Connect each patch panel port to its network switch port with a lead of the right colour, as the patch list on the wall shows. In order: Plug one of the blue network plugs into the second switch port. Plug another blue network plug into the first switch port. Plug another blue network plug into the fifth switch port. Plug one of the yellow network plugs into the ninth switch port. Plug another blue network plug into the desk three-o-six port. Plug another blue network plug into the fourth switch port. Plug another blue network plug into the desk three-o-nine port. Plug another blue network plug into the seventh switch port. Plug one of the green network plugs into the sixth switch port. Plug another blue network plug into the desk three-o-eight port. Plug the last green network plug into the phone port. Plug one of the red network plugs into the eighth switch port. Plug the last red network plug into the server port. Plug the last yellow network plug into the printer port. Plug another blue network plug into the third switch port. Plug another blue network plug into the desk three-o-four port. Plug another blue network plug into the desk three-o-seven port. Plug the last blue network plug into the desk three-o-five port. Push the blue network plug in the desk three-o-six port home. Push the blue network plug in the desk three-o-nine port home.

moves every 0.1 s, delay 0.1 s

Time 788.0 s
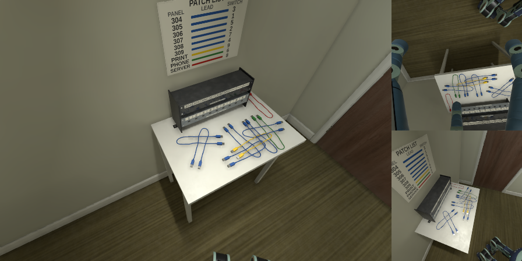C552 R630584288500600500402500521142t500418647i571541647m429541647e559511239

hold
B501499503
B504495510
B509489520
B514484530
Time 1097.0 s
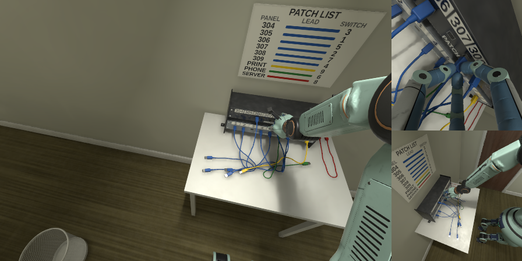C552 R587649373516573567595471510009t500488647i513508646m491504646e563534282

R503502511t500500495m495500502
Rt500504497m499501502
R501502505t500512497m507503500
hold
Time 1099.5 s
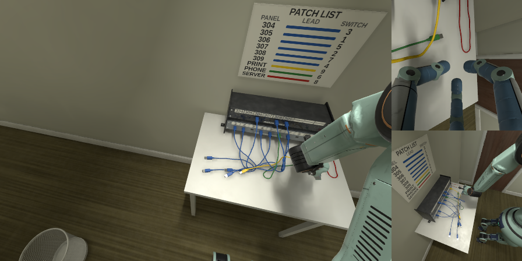C552 R620664325567571523561465429025t500480647i518510646m482510647e568539285

R513535495500504500500
R509526496
R504514498
hold
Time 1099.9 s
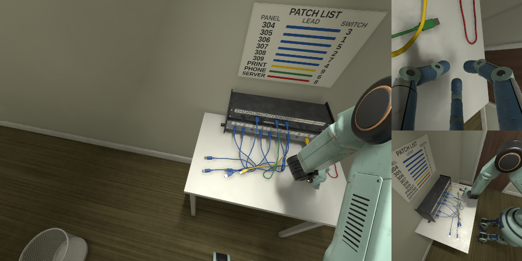C552 R625677322568571519557465426025t500480647i518510646m482510647e573548291

hold
hold
R498502502500497500500t500497500i502501500m498501500
R496504504500492500500
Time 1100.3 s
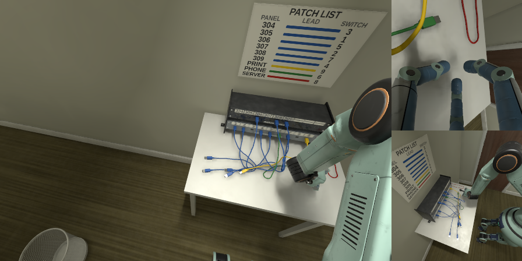C552 R624678323568571520559465427026t500479647i518510646m482510647e573549291

R493506506500488500500t500498500
R491509507500484500500
R490510509500482500500
R491509509500483500500
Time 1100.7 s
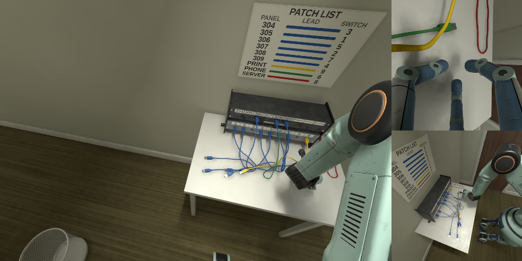C552 R621681327562571534573464442030t500477647i519511646m480511647e574551292

R495508511500487500500
R499507514501491500500
R503505516
R506503516500500500500
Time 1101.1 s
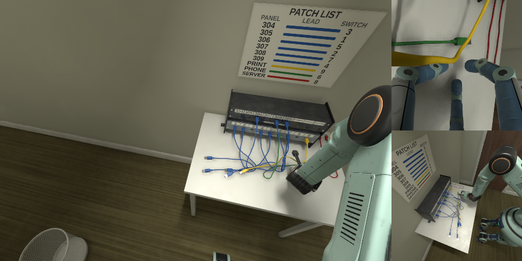C552 R620684332557570543580464452030t500477647i519511646m480511647e576554293

R507502515500502500500
R506501514500503501500
R506500513500505500500
R507500512500507500500
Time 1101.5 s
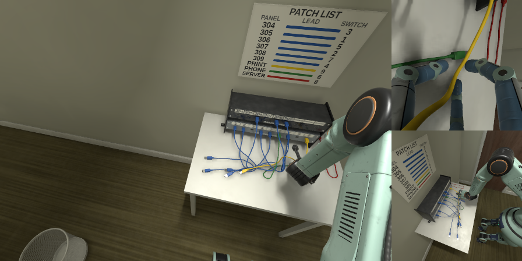C552 R623685339559571540578464448030t500477647i519511646m480511647e576556295

R507500511500508500500
R506500510500509500500
R505500507500509500500
R504500505500508500500
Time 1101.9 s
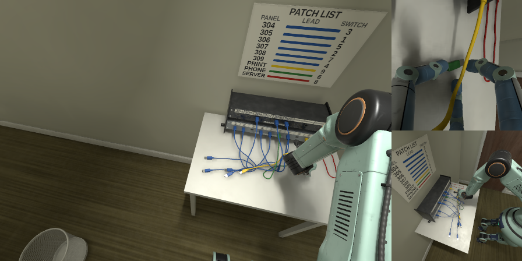C552 R626685343563571532571465439030t500477647i519511646m480511647e574558297

hold
hold
R501499500
hold
hold
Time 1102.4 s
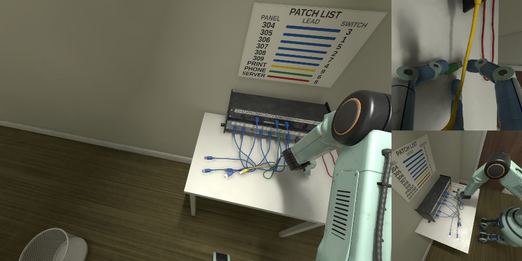C552 R626685343564571529568464436030t500477647i519511646m480511647e574558297

hold
R501501502500507500500t500503499i497498499m504498499
R501502504500514500500t500508497i491495496m510494496
R500504504500515500500t500503499i496498498m505497498
R499505502500512500500t500507497i490495495m510494495
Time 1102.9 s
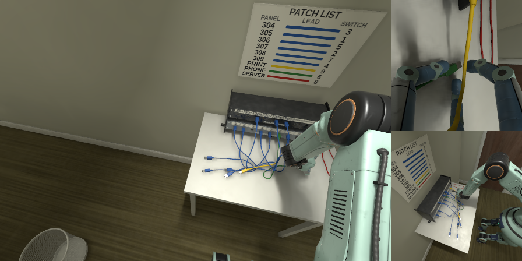C552 R627685344568571521559465428019t500482645i515508645m485508645e572561299

R500504500t500497502i504502502m496503502
R500503500500502500500
R500502500t500495503m492504504
Ri503502502m496502502
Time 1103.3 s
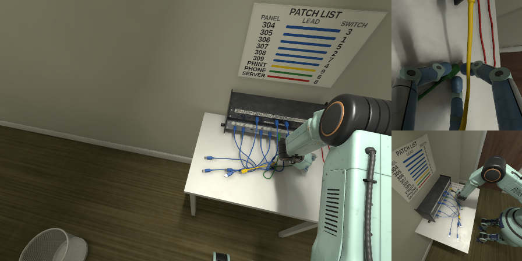C552 R627687344569571516553465423021t500481646i516509645m485509646e572563300

Rt500499500
hold
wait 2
R500502500t500505500i496497500m505497500
R500503500
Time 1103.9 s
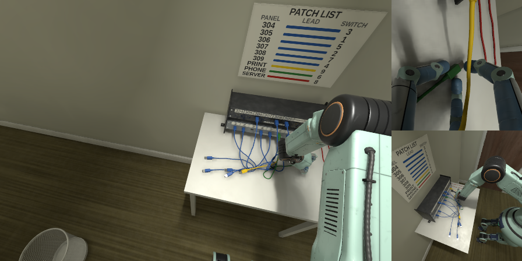C552 R627687344569571516553465423026t500479646i518510647m482510647e572563300

Ri495497500m505497500
Rt500504501i495498500m504498500
R500501500t500502499i497498498m504497497
Rt500505497i494496496m508495495
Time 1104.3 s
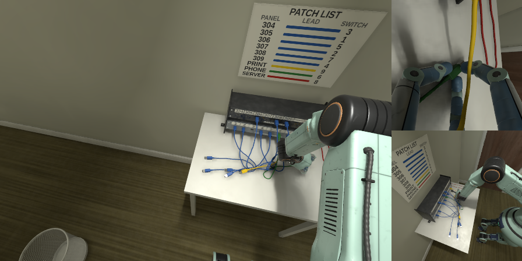C552 R627688344569571516553465423015t500485647i512507647m486509648e572564300

Rt500507496i491495494m512492493
Rt500509495i490495494m512491492
Rt500506497i496498498m506492495
Ri501500500m504492496
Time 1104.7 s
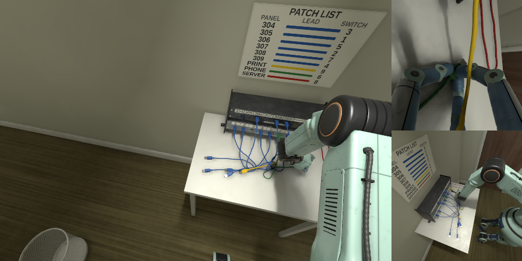C552 R627688344569571516553465423007t500486645i505503642m490509646e572564301

Rt500507497i499500500m506490495
Rt500508496i498499499m509489494
hold
Rt500509496i497498498m509488493
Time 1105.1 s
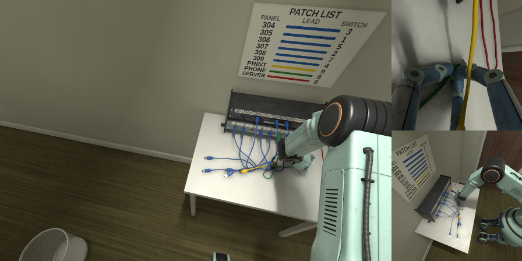C552 R627688344569571516553465423007t500486645i505503642m489509646e572564301

R499496498500496500500i496498498m509487493
R497492495500492500500t500510495
R495491492500489500500
R494492488500487500500
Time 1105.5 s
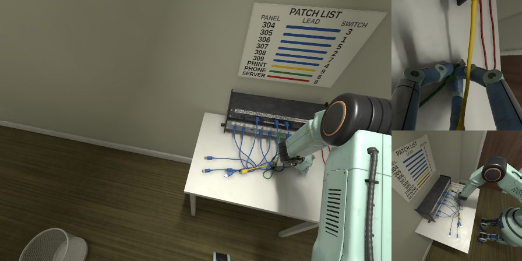C552 R626686343568571521559465428005t500486646i503502641m489508646e572560298

R492495484500485500500i499499499m510487492
R491497481500484500500
R491497477500484500500t500511495i496498497m514491491
R492494473500483500500
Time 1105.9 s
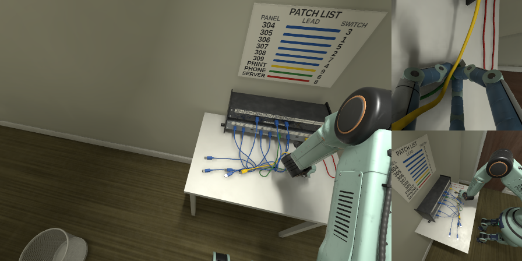C552 R622683336561570536574465443005t500486645i503502641m489508646e575554294

R492487472500480500500t500512494i494497496m516489490
R494479474500477500500t500513493i492495495m517487488
R496470479500476500500t500515492i490494493m519486486
R498463485500476500500i491495494m519486487
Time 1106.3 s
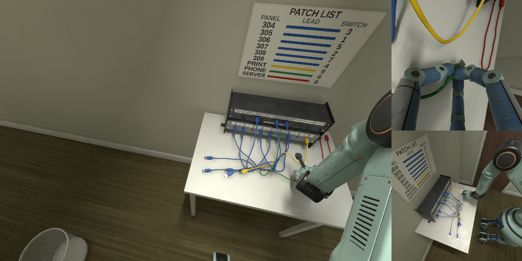C552 R618677325548570552588465468004t500487645i502502640m490509646e581544283

R498458494500478500500
R499457502500480500500
R499459510500482500500
R500461517500485500500
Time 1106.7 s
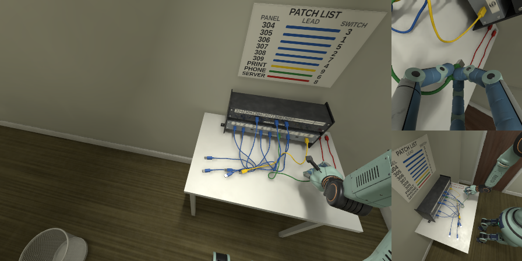C552 R617659324529570565593465496004t500487645i502501640m490509646e580529268

R501465525500488500500
R500472531500490500500t500512494i495497497m516487489
R499481537501493499500t500509495i498499499m513488491
R500489541502495499500
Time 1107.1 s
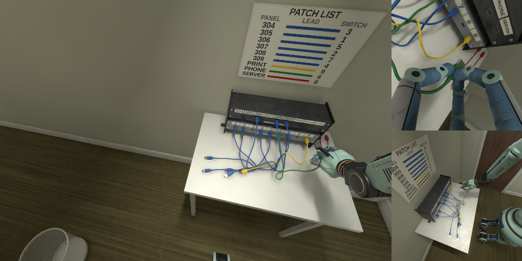C552 R616645335518570569593464512004t500487645i502501640m490509646e575525264

R500498543503497500500t500510495
R501505542504498500500
R503511537504499499500t500512494i495498497m515487489
R504514533504500499500t500513493i494497496m517486488
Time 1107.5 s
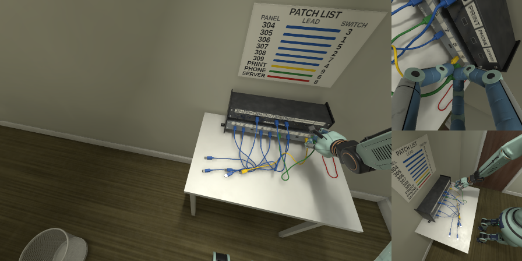C552 R616645353516567572592463514004t500487645i502501640m490509646e577531272

R504509526503500499500t500515492i492496495m519485486
R503504519
R502500509t500512494i495498497m516486489
R501500503t500510495i498499499m513488491
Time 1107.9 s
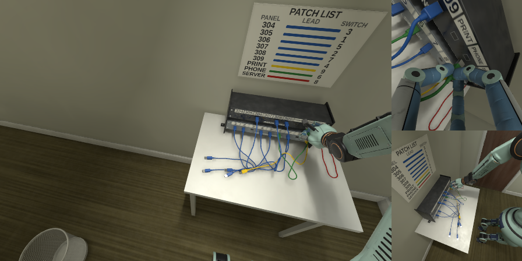C552 R618649363516565574592462513004t500487645i502501640m490509646e579536277

hold
hold
hold
hold
hold
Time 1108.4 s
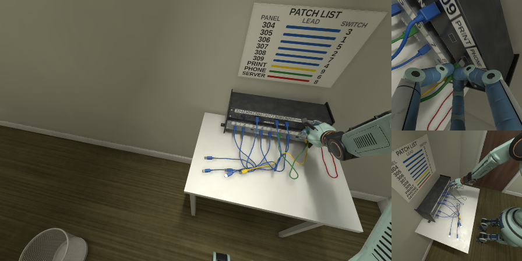C552 R618649364516565575591462513004t500487645i502501640m490509646e579536277

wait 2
R501500501504501504500
R502501502507502507500
R503501502505502506500m512487491
R502500503
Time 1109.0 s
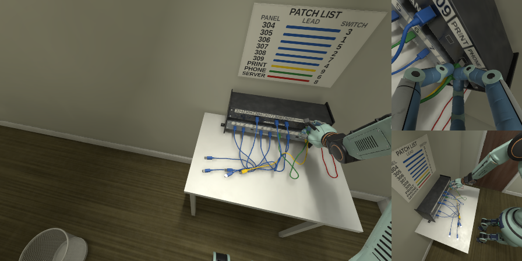C552 R619649364514561578594467509004t500487645i502501640m490509646e581538278

R501500504
R501500505
hold
Rt500511494i497499499m514486489
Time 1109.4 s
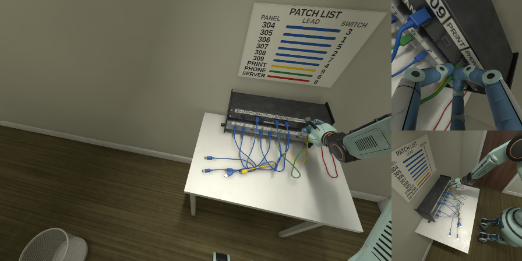C552 R619649366514561578594468509004t500487645i502501640m490509646e581538278

Rt500513493i495498498m516485488
Rt500514492i493497496m518484486
Rt500515492
R500501503m519483485
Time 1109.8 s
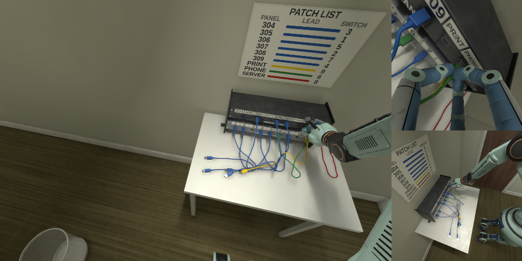C552 R619649366514561578594468508003t500487645i502501640m490509646e581538278

R501501504i493497496
R501500506
R501500506
R501501506
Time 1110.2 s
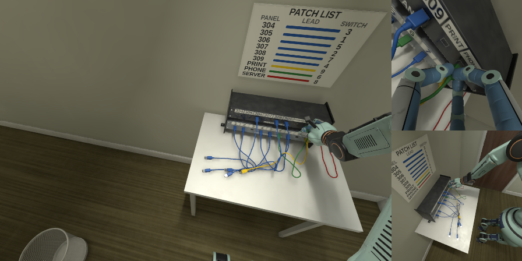C552 R619649367514561578594468509003t500487645i501501640m489508646e581539279

hold
hold
R500501502t500512494i496499498m515488490
R500500500t500504498i498499499m505495497
R500500499t500499500i501500500m499500500
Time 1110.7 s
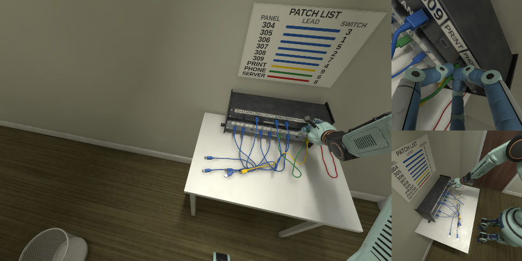C552 R619649367514561578594468509004t500486646i502501640m489509646e581539279

R500499498t500497500i503501500m497501500
R499499494t500496500i504502500m497501500
R498500490
R498503489
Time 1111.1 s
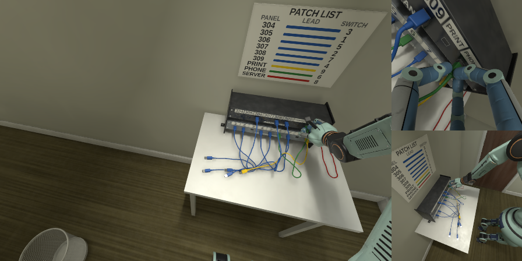C552 R619648364514561578594468508011t500482646i505502640m486510646e581537277

R498505491i506504503m498500500
R499504495t500499501i509505505m497500500
Ri509506505
Ri507504504
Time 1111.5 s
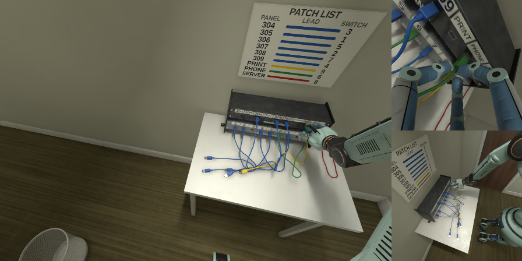C552 R618650362514561578594468508019t500481646i512507644m484510646e581537277

Rt500499500i505503502
Rt500509500i499500501m508495500
Ri498499501
hold
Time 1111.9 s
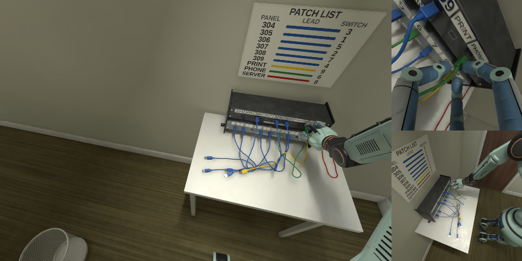C552 R618650362514561578594468508014t500487647i515509646m488507647e581537277

hold
Rt500502500
Rt500503500
Rt500504499
R500500500t500504498
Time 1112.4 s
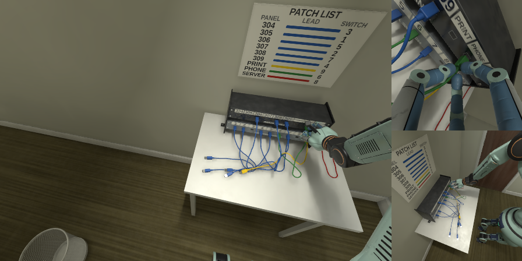C552 R618650362514561578594468509009t500490647i513508647m490506647e581537277

Rm502498499
Rt500503497m504496499
Rt500502497m505495498
Rm506494498
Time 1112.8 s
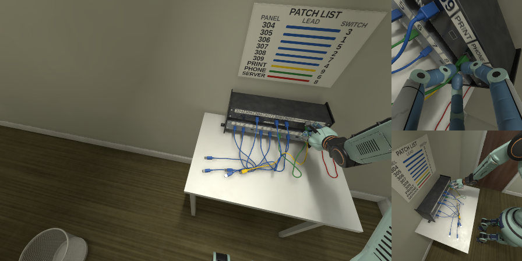C552 R618650362514561578594468508008t500490646i513508647m491505647e581537277

Rt500502498m506494497
Rt500503499m506494496
Rt500504500m505496496
R500500503
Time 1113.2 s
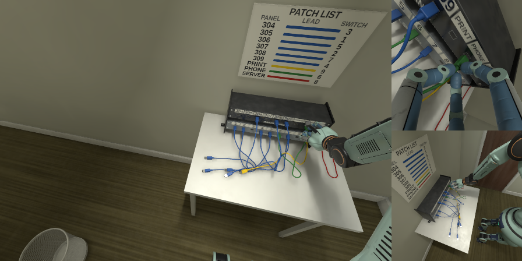C552 R618650362514561578594468508008t500489646i513508647m492504647e581537277

R501499505
R502499509t500501500m500501499
R503499512m501501499
R503500512m503502499
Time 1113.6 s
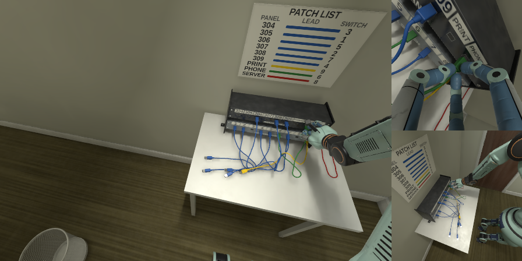C552 R619650364514561578594468509009t500489647i513508647m490505647e581538278

R503499512t500503499m504501500
R504500512t500504498m506501500
R504500512t500506497m508501499
hold
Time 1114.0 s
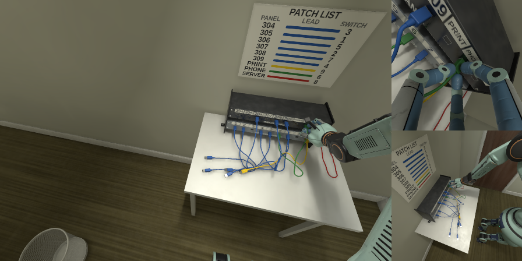C552 R619650366513561578594468509009t500490646i513508647m490507648e581539279

Rt500501501m502497499
Rt500502501m503495497
Rm504494496
R502501508m504496497
R501500504t500501500m502499500
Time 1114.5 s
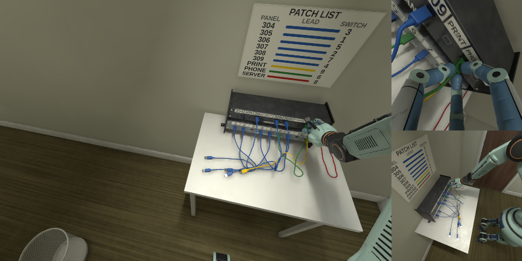C552 R620649366513561578594468509010t500489648i513508647m489506647e582539279

R500498498i498499500m501500500
R499492490t500500499i496498500
R499486481i497498500m501500500
R508487472499500499500m499500500
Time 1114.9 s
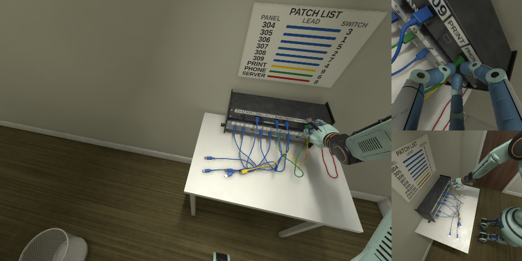C552 R619646361514561578594468508007t500489647i511506647m490506647e580535275

R520495468497499499500i499499500m500500499
R532508468496499499500
R538519471495499498500
R538527476495499498500
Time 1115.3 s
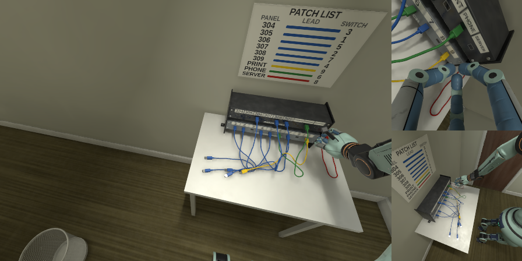C552 R631649348514564575593466511007t500489647i510506647m490506646e587534270

R534531479496500499500
R531534482496500499500
R527536485497500499500
R524537487497500499500
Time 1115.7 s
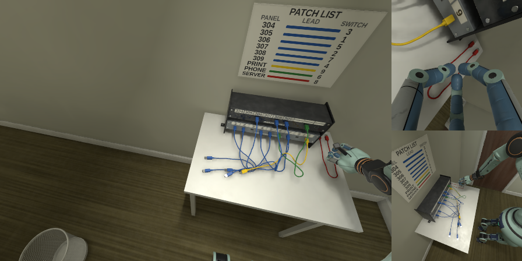C552 R644663340514568572593466514007t500489647i510506647m490506646e599545271

R523537487497500499500
R522535489498500499500
R520534490498500499500
R513528496
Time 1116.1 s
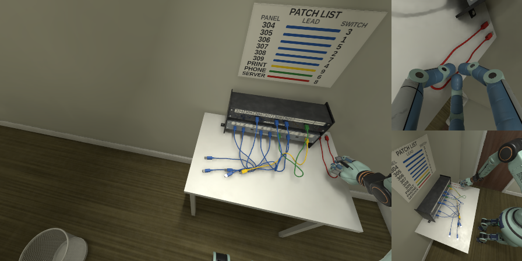C552 R654679334514571569592465516007t500489647i510506647m490506646e609557272

R506521502
R502516504
R501514502
R499509494
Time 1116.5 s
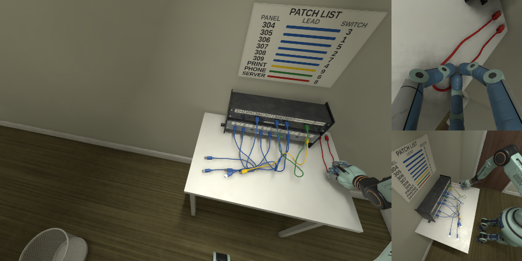C552 R656687335515571569592465516007t500489647i510506647m490506646e612564274

R496503485
R495500480
R495500480
R494500481
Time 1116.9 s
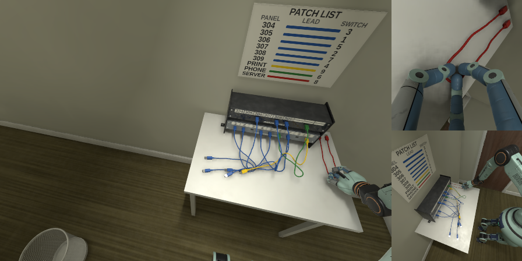C552 R654688328515571569592465516007t500489647i510506647m490506646e613563271

R494500481
R494500480
R494500480
R494501481
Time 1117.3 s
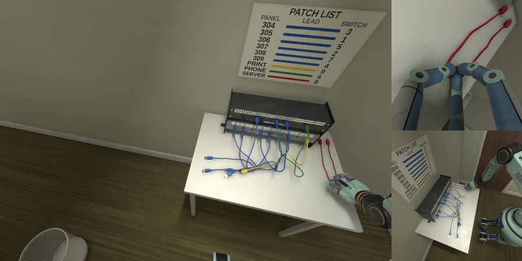C552 R651687319515571569592465516007t500489647i510506647m490506646e614561268

R494501481
R494500481
R494500480m500499500
R494500481
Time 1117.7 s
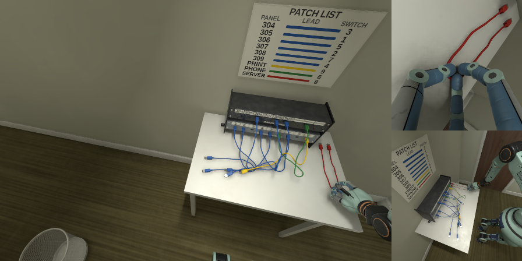C552 R648687311515571569592465516006t500489646i510506647m490506646e616559264

R494501481
R494501482
R494501484
R497501490
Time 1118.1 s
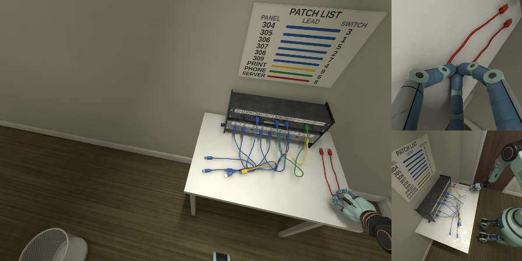C552 R646687303515571569592465516006t500490646i510506647m491506646e617558261

hold
Rm500499501
R500500500t500499501
R500499500t500492501i505503500m494502501
R500495502t500487500i508505500m489505500
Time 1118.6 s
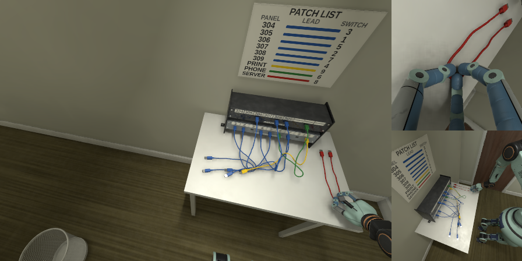C552 R646687302515571569592465516006t500489647i510506647m491506647e618558260

R501489505t500486500m488506500
R502485515t500493500i505503500m493504500
R503483526t500499500m499501500
R505481537500501499500t500503500
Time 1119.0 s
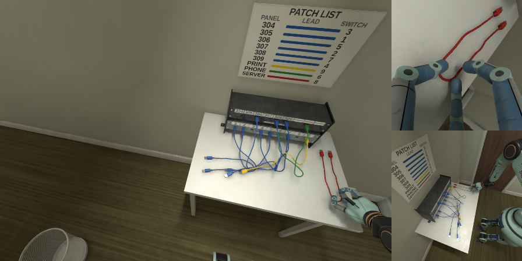C552 R646683307515571569592465516028t500476647i517510647m480511647e613553262

R506482543
R507487547500501500500
R507494548
R507501548500501500500
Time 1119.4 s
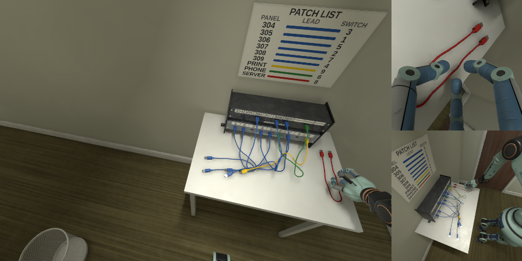C552 R649676326516571569592465515026t500479647i518510647m482510647e607552270

R507505544
R505505535
R504504524501501500500
R503502512
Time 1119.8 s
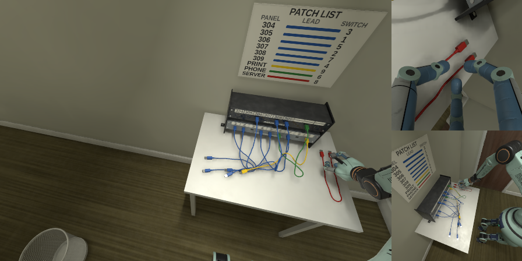C552 R652678343517571568593465514026t500479647i518510647m482510647e605558276

hold
hold
hold
R501504508
